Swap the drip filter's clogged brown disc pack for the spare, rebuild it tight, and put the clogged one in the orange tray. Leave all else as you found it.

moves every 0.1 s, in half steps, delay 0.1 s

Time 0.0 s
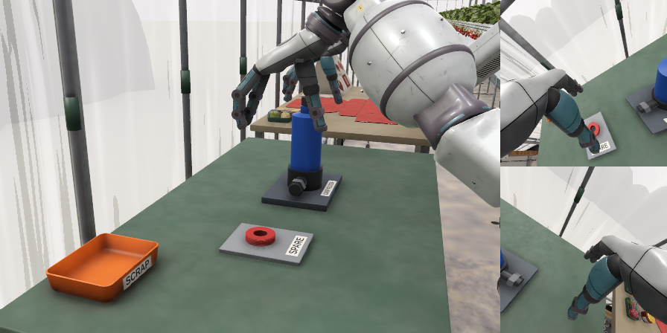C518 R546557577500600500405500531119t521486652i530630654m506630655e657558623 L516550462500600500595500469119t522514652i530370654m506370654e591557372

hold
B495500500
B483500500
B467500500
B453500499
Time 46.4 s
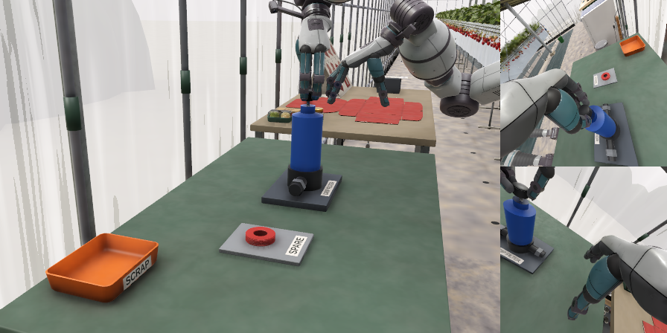C518 R576557567500600500405500531119t521486652i530630654m506630655e672564626 L535545518500600500498500600021t521465653i534422655m508424654e574463446

hold
hold
R500500500 L498484498
L495466497500504500500
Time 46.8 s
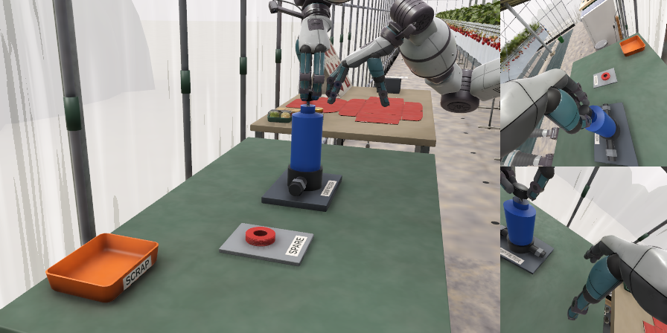C518 R576557567500600500405500531119t521486652i530630654m506630655e673561628 L535545518500600500498500600021t522465653i534422655m508424654e574463446

L485462487500514500500t503473491e514466491
L474474475500524498500e514466479
L464488465500532498500e506478464
L457500463500536500500
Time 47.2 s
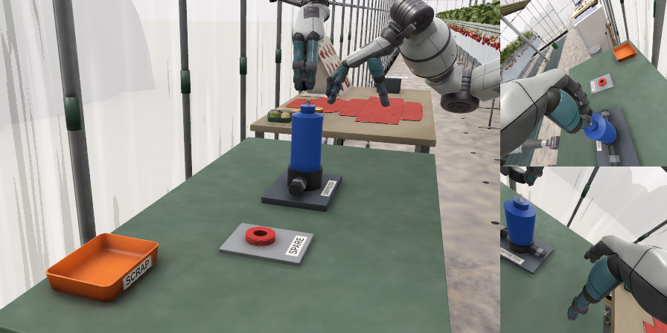C518 R576557567500600500405500531119t521486652i530630654m506630655e673562628 L531538514500600500510500600021t523464653i534421655m508424654e576457443

L456512461500538500500
L459518464500538500500
L462526467502540500500
L464534469502540502500t501473491m500510496e495506452
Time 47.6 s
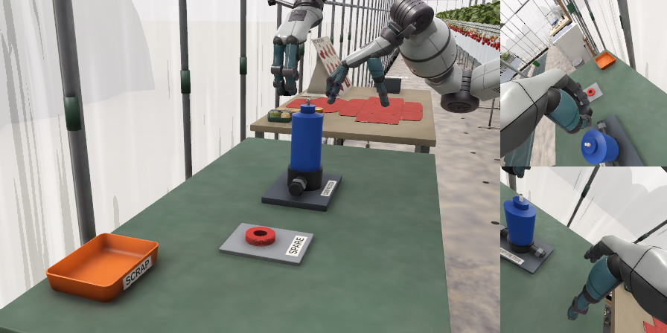C518 R576557567500600500405500531119t521486652i530630654m506630655e673562628 L522541507501600499537501593021t523464653i534421655m508424654e575457434

L466540469500538502500
L466540469500538500500e490526445
L467542471502540500500e485542434
L465544471502540500500e484554428
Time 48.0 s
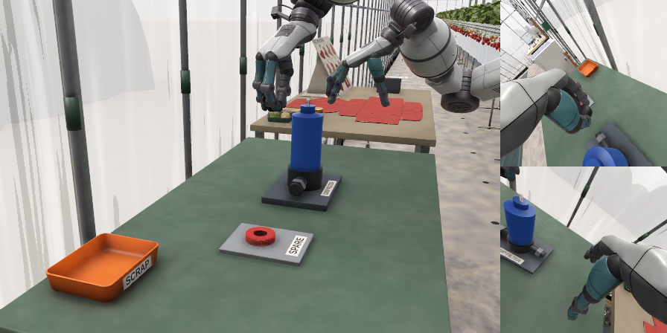C518 R576557567500600500405500531119t521486652i530630654m506630655e673562628 L515549500501600499562500579021t521464653i534421655m508423654e574460423

L464544469502538502500e489548433
R498500498t500501501i500499501m500498500 L466542469502538502500
R491494488500496500500t500505501i500495501m500495500 L469542470500538502500
R479486472500492500500t500508501i500492501m500492500 L467542471500538500500
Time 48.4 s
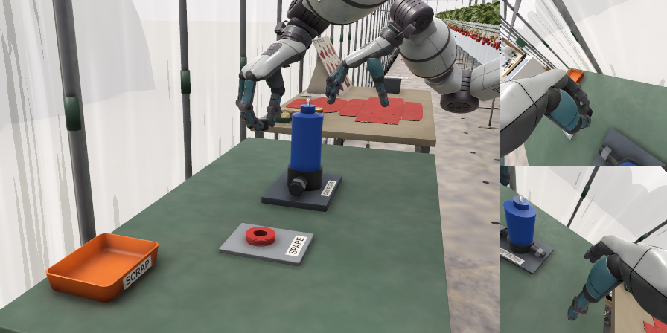C518 R575557567500600500405500531119t521486652i530629654m506629654e673562628 L507558494500600499582500558021t521464653i534421655m508423654e572469410

R460478451500486500500i500491500m500490500 L464544469502538500500
R442472433500480500500i500496499m500495500 L464544469502540500500e506526443
R435470420500476500500i500498498m500495500 L466544469502540500500e507524447
R432470417500474500500i500502499 L466542469502538502500e507526449
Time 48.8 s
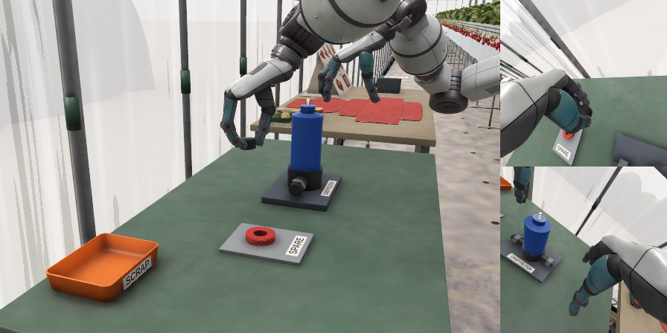C518 R566552556500600500402500520104t521494653i530617655m506620654e661561622 L500567487501600498595500532021t521464653i534421655m508423654e572475399

R432474417500474500500i500500499 L466542469504538501500e507532449
R430482415500474502500t500501499 L466542469504538499500e509532449
R429490413498474502500t500501500i501500500 L464542469502540500500e507532457
R429496413498476500500t500507501i500497501m500498500 L465542471502540500500e507534459
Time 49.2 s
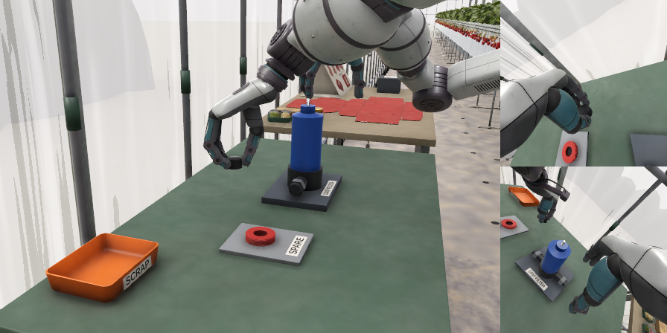C518 R552548538500600500400500500101t521496653i530617654m506617654e643557611 L493575481501600499600499505021t521464653i534421655m508423654e574481389

R432500417498476500500t500503500i500500501m500499500 L467544471502538500500e505554458
R436500424500478502500i499500500m500501500 L467544471502538500500e506562456
R450502441500482502500i500502499m500501500 L472548476504538501500e505548468
R467500460498488502500 L480548482504538501500
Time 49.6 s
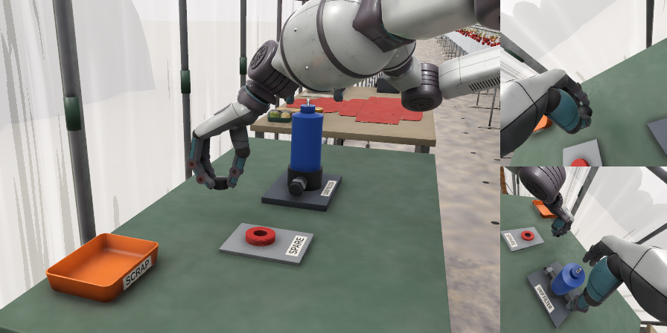C518 R538547521501600501401501484097t522499653i530617655m506617654e629554598 L486584475500600498597499476021t521464653i534421655m508423654e575490381

R486502483 L490556490502538500500
L495554497502536500500
L498548500502530500500
L498538500502522500500
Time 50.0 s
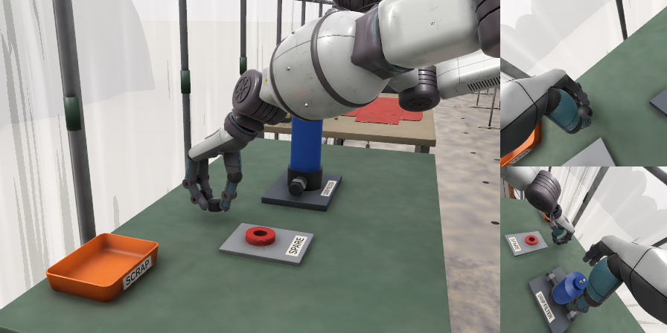C518 R535547517500600500402500480098t522499653i530617654m506617654e626554594 L484596473500600499587499451021t521464653i534421655m508423654e575498378

L500528500502512500500e497510505
L502522500e497506505
L500512500
L502506500500500500500
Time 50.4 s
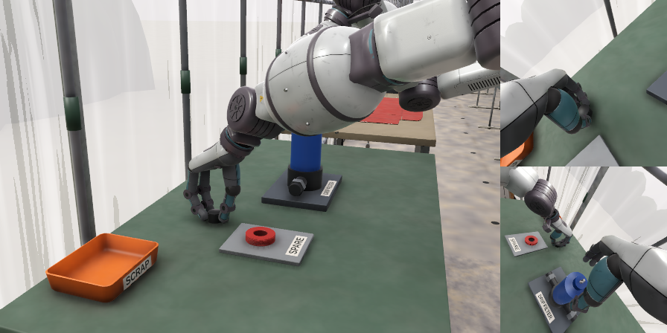C518 R535547517500600500402500480098t522499653i530618654m506617654e626554594 L484601473500600500583500444021t521464653i534421655m508423654e574501379

hold
hold
R502516500t500502500i500497500m500498500 L500500500t501474491
R504534501t500505500i500494500m500495500 L500498500t501480494i498512496m500508496
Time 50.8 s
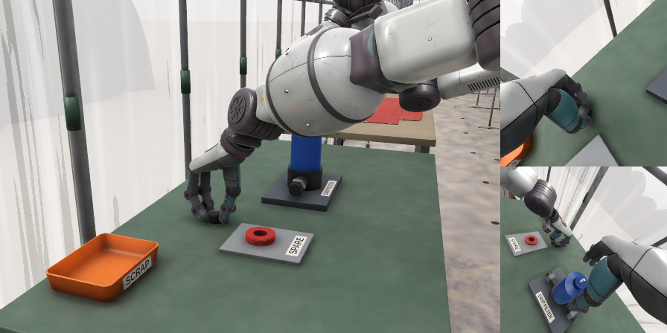C518 R535547517500600500402500480098t522499653i530618654m506617654e626554595 L484601473500600500583500444021t521464653i534421655m508423654e574501379

R504554501t500505500i500493500 Lt500493499i499504499m500503499
R504560499t500505500m500495500 Lt501500500i500499500m500501500
R504558499t500507501i500495501m500498500 Lt501500500m500499500
R500542500t500501500i500499500e514516507 L500498500t501500500i500499500
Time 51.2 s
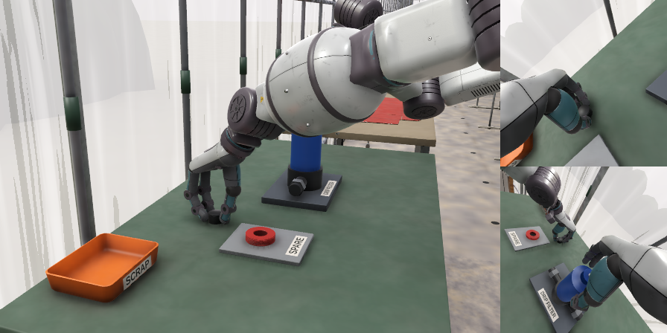C518 R536559517500600500402500480086t522505653i530610654m506612654e630560595 L484601473500600500583500444024t521466653i534420655m508423655e574501379

R500522500m500499500 Li500499500m500499500
Rt500498500i500502500 Lt500502500i500497500m500497500
R500500500i500501500 Lt500506499i499493499m500491499
Rt500501500i500497500m500498500 Lt500511499i499489499m500487499
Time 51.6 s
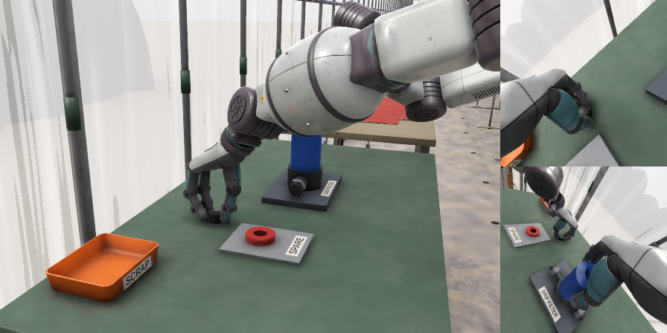C518 R536563517500600500402500480084t522506653i530610654m506611654e632562596 L484601473500600500583500444027t522467653i534418655m508421655e574501379

Rt500505500i500493500m500495500 Lt500511500i499490500m500488500
Rt500508500i500490500m500492500 Lt500506501
Rt500510500i500489500m500490500
Rt500510500i500489500m500489500
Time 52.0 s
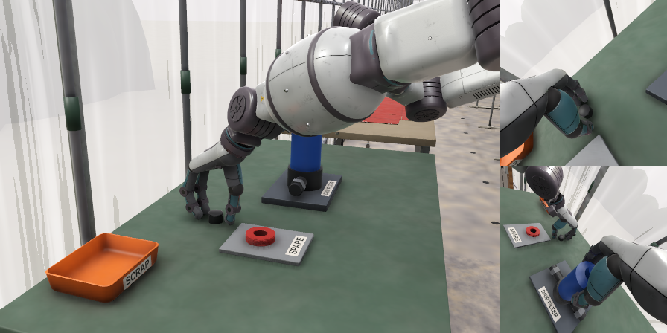C518 R536563517500600500402500480075t522509654i530604655m506606655e632562596 L484601473500600500583500444051t521478653i533407655m508407654e574501379

Rt500497500i500501500m500489500 Lt500499500
Rt500504500i500497500m500500499
Rt501516499i500490499m500498499
Rt501528496i500483498m500495498
Rt502529495i499482497m500492498
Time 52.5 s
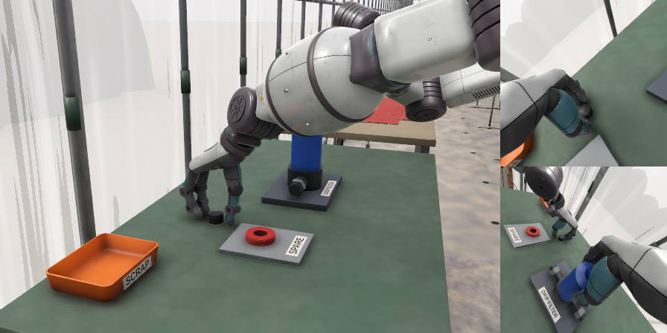C518 R536563517500600500402500480066t522513654i530599655m506600654e632562596 L484601473500600500583500444050t521477653i533406655m509407654e574501379

Rt502530495i499479497m500489498 L500498500
L498490500500504500500
L500478500500512500500
L500460500500520500500
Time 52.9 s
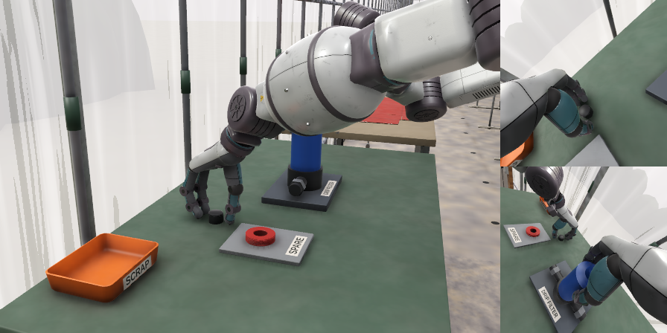C518 R536563517500600500402500480063t522515653i530599655m505599654e632562596 L484600473500600500583500444050t521477653i533406655m509407654e574501379

L500446500500526500500
L499434496500532500500e510494481
L498432490500534498500e509498484
L495428487502536498500e507502486
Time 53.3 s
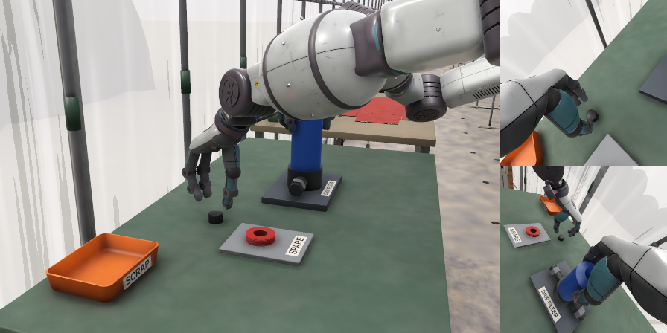C518 R536563517500600499402500480063t522515653i530598655m505599654e632562596 L484589473500600499571500430050t521477653i533406655m508407654e576500376

L495428485502536498500e504506491
L494426483500536500500e501504496
L494428483500534500500e498496502
L494432483500532498500
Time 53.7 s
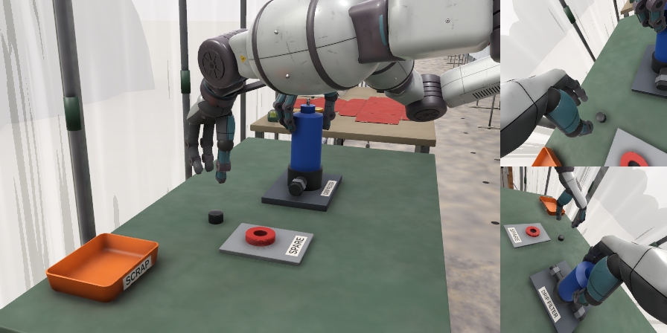C518 R536563517500600500402500480063t522515653i530598655m505599654e632562596 L483574469499600500550500414050t521477653i533406655m508407654e577500373

L493436485502530498500
L495456489500524498500
L496470493500516498500
hold
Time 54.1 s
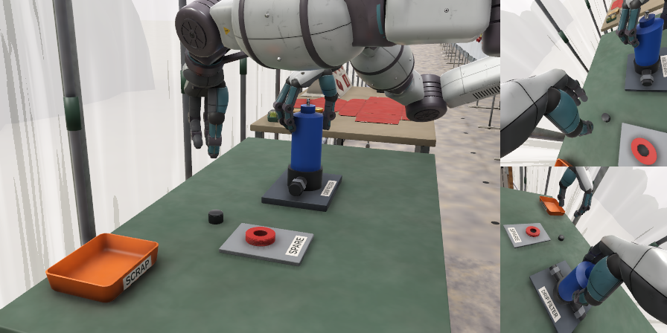C518 R536563517500600500402500480063t522515653i530598655m505599654e632562596 L482562466500600500531500405050t521477653i533406655m508407654e576500375

L500496500
Rt500529495m501489498
hold
R500498500
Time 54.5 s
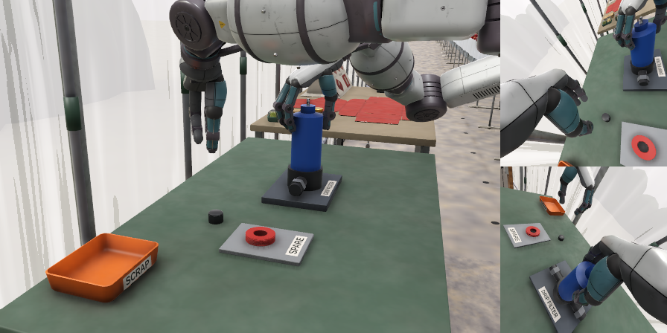C518 R536563517500600500402500480063t522515653i530598655m505599654e632562596 L481560466501600500528500404050t521477653i533406655m508407654e576500376

R502490500
R502476498
R500452498
R500430500
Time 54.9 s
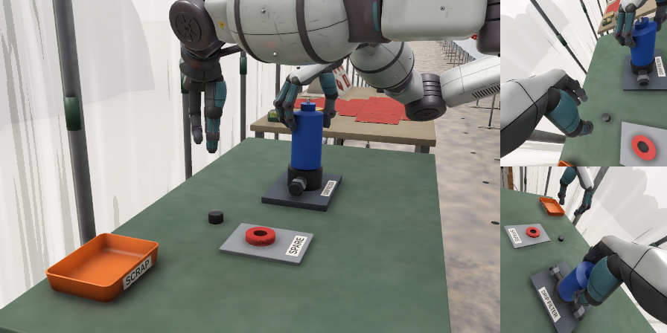C518 R536561517500600499402500480063t521515653i530598655m505599654e631561596 L481560466501600500528500404050t521477653i533406655m508407654e576500376

R500416500
R500408500
R500406500
R500406500 L500498500t500498500i500502500m501501500
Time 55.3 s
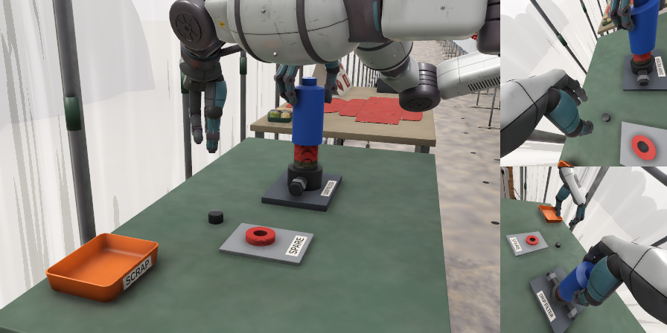C518 R536545517500600500402500480063t521515653i530598655m505599654e625552595 L481560466501600500528500404050t521477653i533406655m508407654e576500376

R500408500 L508494507500506500500t500497500
R500408502e474436494 L518490516500512502500t501491499i500505499m500504499
R497416515 L532482532500522500500t500499500i500501500m499500500
R492428537t502529495 L544476541500528500500m500501500e491488516
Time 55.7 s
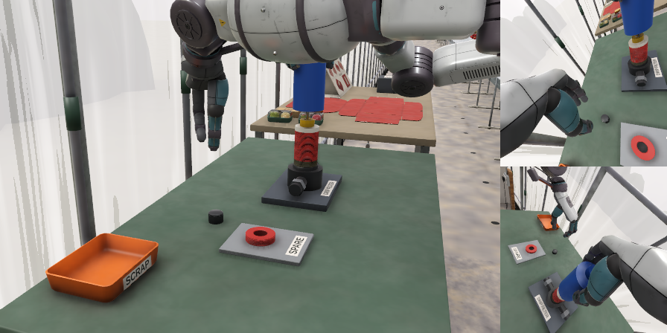C518 R536525517500600500402500480063t521515653i530598655m505599654e619540593 L483559467500600500524500403045t522474653i533409655m509408654e576500376

R483460569 L553472552500534500500e490490521
R479490597 L555470553500536500500e492490520
R476518606 L553470556500536498500e488490529
R476536602 L555470555500538498500t500501500e489492531
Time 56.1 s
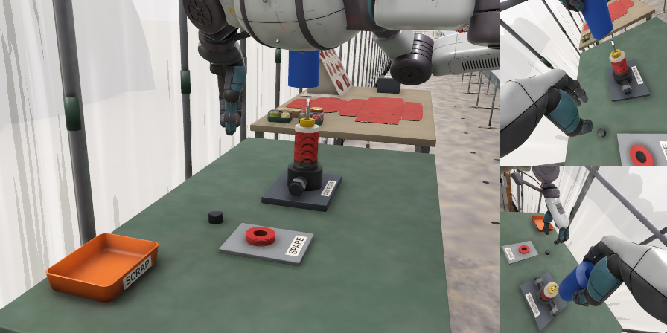C518 R533516530500600500402500480063t521515653i530598655m505599654e621534597 L493553477499600500501500400045t522474653i533409655m509409654e574497379

R478556593 L555470553500538498500e486494536
R480568584 L555470553500536498500e486494538
R483574578 L555472553500536498500e488488539
R483574578 L555468553500538498500
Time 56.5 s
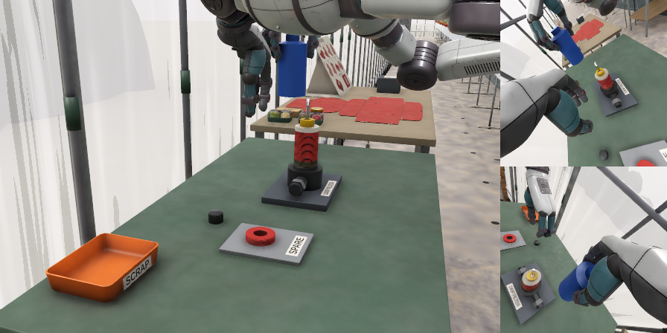C518 R528526550500600499402500480063t521515653i530598655m505599654e629540606 L505547489500600499474499403046t521475653i533409655m509409654e572496386

R483574580 L555470553500538500500
R484578577 L555476555500536498500
R483576578 L555482555500536498500e488492548
R482576576t503530495m501490498 L555488555500536498500e487494550
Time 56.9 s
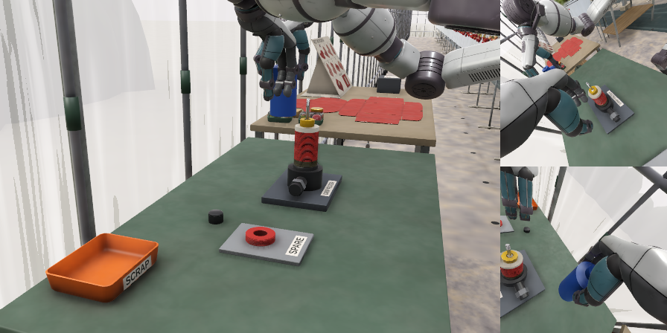C518 R524542566500600499402500480063t521515653i530598655m505599654e638548611 L517541500499600500449499414046t521475653i533409655m509409654e569494395

R483574578 L558494557500536498500e487496552
R484578573502500502500 L558500557500536498500e487498554
R487584560e518516508 L553512552500534500500e489506550
R491590541e526532505 L545530543500528500500e491516541
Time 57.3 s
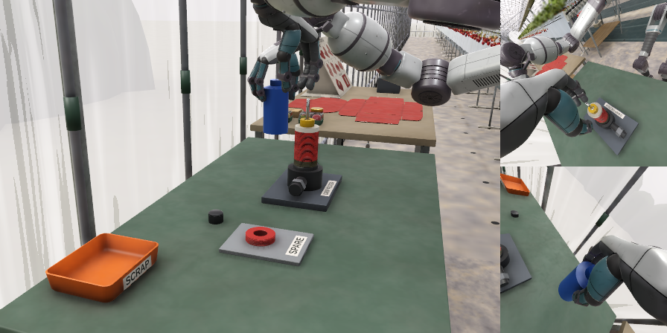C518 R520559582500600500402500480063t522515653i530598655m506599654e644553614 L529539512500600500428499431046t521475653i533409655m509409654e567493405

R496578519 L526552525500516498500e493526524
R499564504 L510570506e494534510
R500538498 L500560498e498526498
R500522498 L500542498502500500500
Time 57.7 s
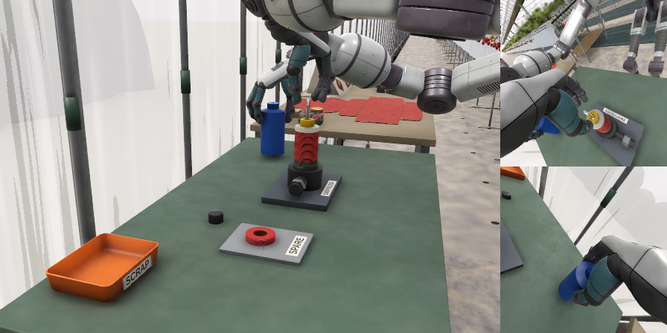C518 R519575588500600500402500480063t522515653i530598655m506599654e649560615 L535549518500600499419499441046t521475653i533409655m509409654e565498411

R502512500 L502524500
hold
R500502500
hold
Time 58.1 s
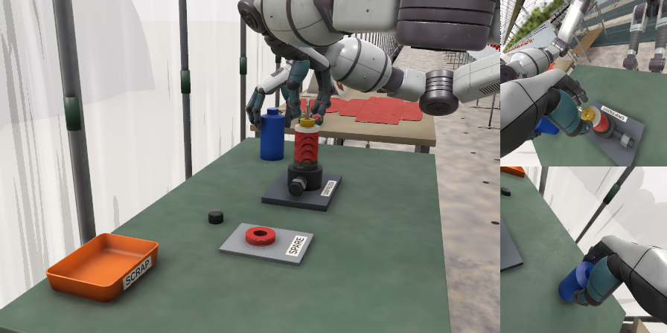C518 R519578588500600500402500480063t522515653i530598655m506599654e650561614 L535555518500600500419500441046t521475653i533409655m509409654e565500411

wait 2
L500502500t500497500i500504500m500503500
L500508500i500502500m500501500
L498512500t501488498i500506499m500505499
L498512500t500498500i500501500m500502500
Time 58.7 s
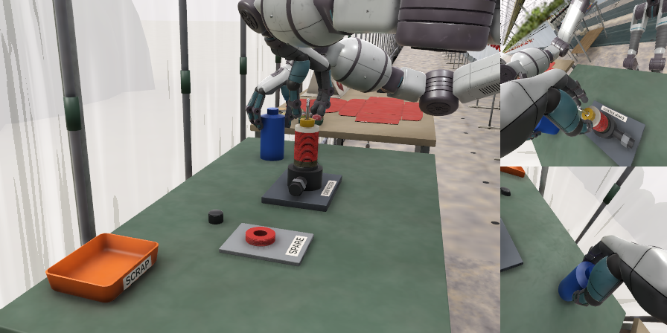C518 R519578588500600500402500480063t522515653i530598655m506599654e650561614 L535555518500600500419500441043t522474653i533411655m509410654e565501411

L500510500t500494499i500504499m500503499
L500510500t500488498i500507499m499506499
L500510500t499503501i500499500m500500501
L500512500
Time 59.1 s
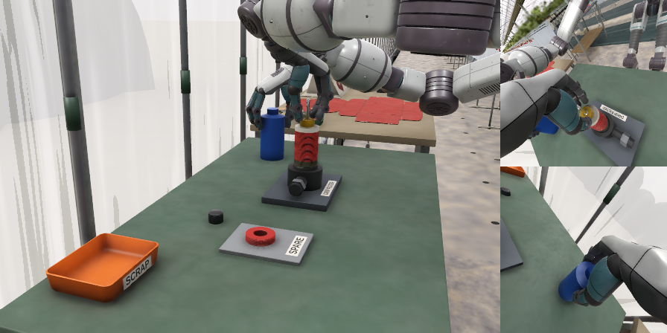C518 R519578588500600500402500480063t522515653i530598655m506599654e650561614 L535558518500600500419500441029t522465652i533416654m509415653e565502411

R500500500 L500500500t500510502
hold
Lt500501500
hold
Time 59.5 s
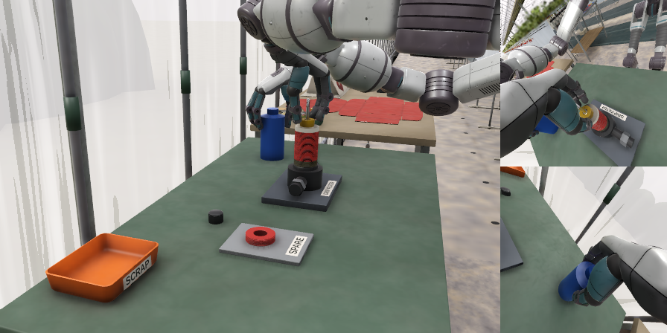C518 R519578588500600500402500480063t522515653i530598655m506599654e650561614 L535558518500600500419500441038t521472654i533413654m509413655e565503411

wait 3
L500504500
L500508500
L500512500
L500512500
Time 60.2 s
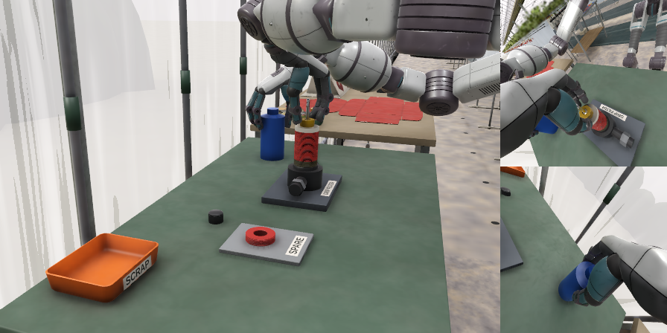C518 R519578588500600500402500480063t522515653i530598655m506599654e650561614 L535559518500600500419500441038t521471654i533413654m509413655e565503411

L500512500
L500512500
L498514500m500499500
L498500500
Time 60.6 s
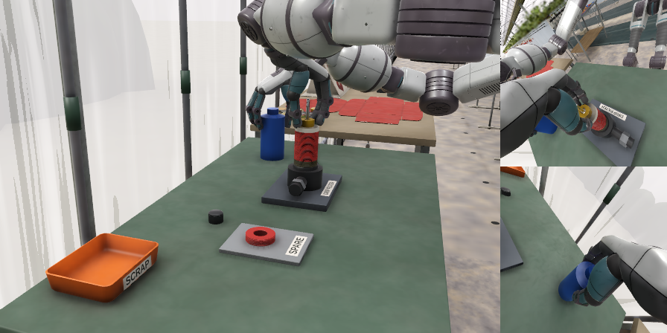C518 R519578588500600500402500480063t522515653i530598655m506599654e650561614 L535561518500600500419500441038t521471654i533413654m509414654e565504411

R498500500 L498498498
Lm500498501
L500500500m500500501
hold
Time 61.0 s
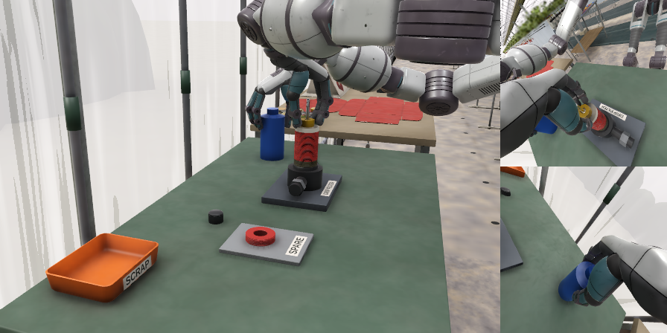C518 R519578588500600500402500480063t522515653i530598655m506599654e650561614 L535561518500600500419500441038t521472654i533413654m509413654e565505411

hold
L498498500t500501500i500499500m500498500
L498496500t500497500i500501500m500502500
Lt500494500i500505500m500506500
Lt500490500i500508500m500510500
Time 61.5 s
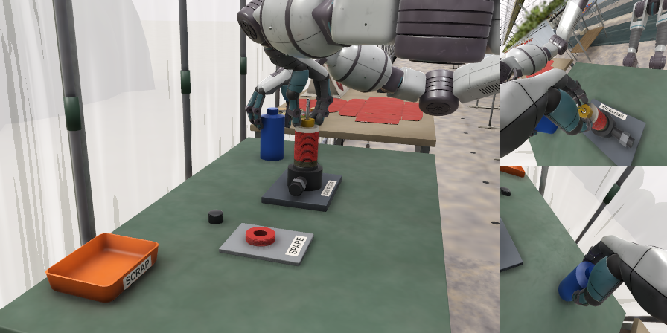C518 R519578588500600500402500480063t522515653i530598655m506599654e650561614 L535560518500600500419500441037t521470654i533413654m509413655e565504411

Lt500489500i500510500m500511500
Lt500500499m500502499
Lt502484495i499506498m499507496
Lt504468488i498513495m499514493
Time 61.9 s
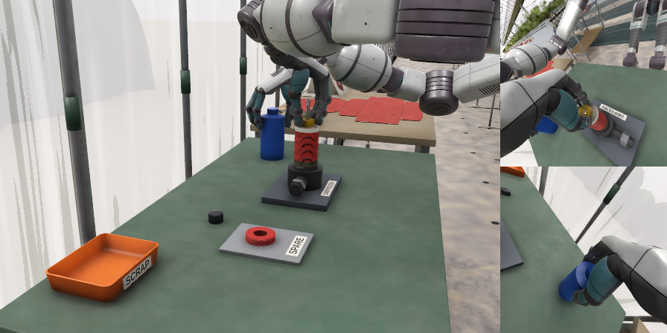C518 R519578588500600500402500480063t522515653i530598655m506599654e650561614 L535560518500600500419500441027t521467654i534419655m509420655e565504411

Lt504461485i498515494m499517492
Lt504467488i498514495m499514494
L502498500t504465487i498516495m499517493
Lt505463485i497517494m499518492
Lt506459482i497519493m499519491
hold
Rt501522498i499484498m501492499 L502498500500498502500t506459483
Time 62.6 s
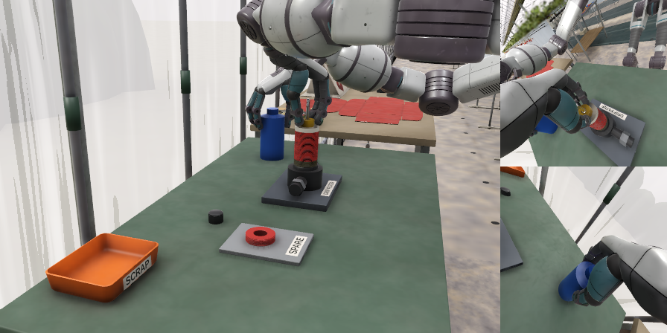C518 R519578588500600500402500480063t522515653i530598655m506599654e650561614 L534560518500600500419500441023t521463653i534420654m508421654e565504411

Rt500508500i500495500m500497500 L502498502500484500500
Rt500499500i500501500m500501500 L502498502500466500500
L502498502500436502500e514482433
Ri500501500m500501500 L502498500500412502500
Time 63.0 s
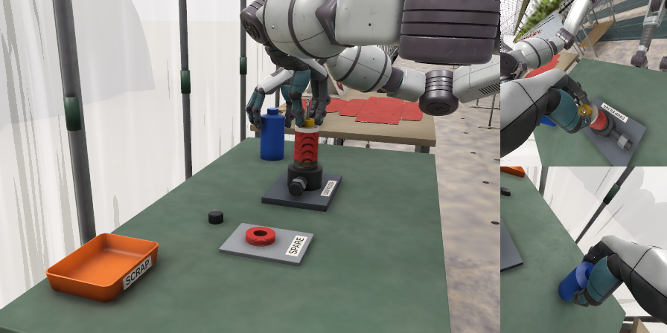C518 R519578588500600500402500480066t522512653i530599655m506600655e650561614 L534560518500600499431499428023t521464653i534420654m508422653e565504407

Rt501500500i500501500m500501500 L502500500502408502500e524464417
Rt500498500i500503500m500503500 L502500500502414500500
R500496502t500494500i500508500m500507500e500498502 L502500502502420500500e523448448
R500492502t499492500i500510500m500510500 L502500502502428502500
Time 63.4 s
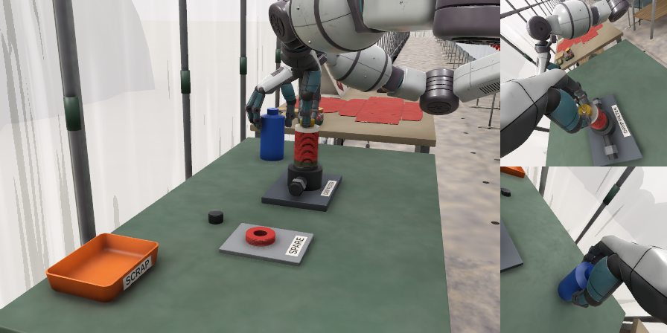C518 R519578588500600500402500480070t522511653i530602655m506602655e650560614 L534560518500600499488499401023t522464653i534420654m508422653e570497392

R500482500t500491500i500511500m500511500 L500500502500434502500
R500476500t500493500i500508500m500508500 L500500502500436502500e515440493
R500472500 L500500502500438502500
R500464502 L500500502500440502500e504478501
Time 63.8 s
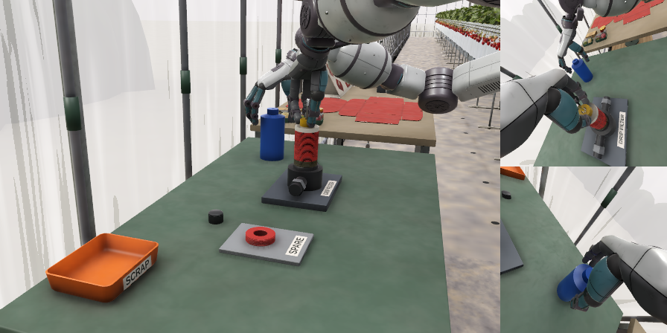C518 R519574588500600500402500480092t522501653i530614655m505614655e649559615 L535560518500600499535499406023t522464653i534420654m508422653e573485387

R498458500 L498502502500438502500e495518503
R504450499 L498502502500432502500e488540509
R512442497 L498500502500422502500t504459482i497520493m500517492
R522440497 L497502503498414502500
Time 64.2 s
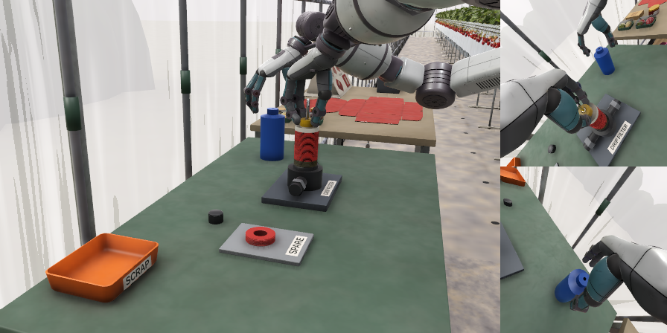C518 R520564588500600500402500480094t522500653i530615655m505615655e647555615 L535560518501600500574500432023t522464653i534420654m508422653e573486387

R544456494 L497500505498406502500e480484574
R557478491 L497500503498400502500
R547492491 L497500503497396503500e479480607
R529496493 L495500503497394503500
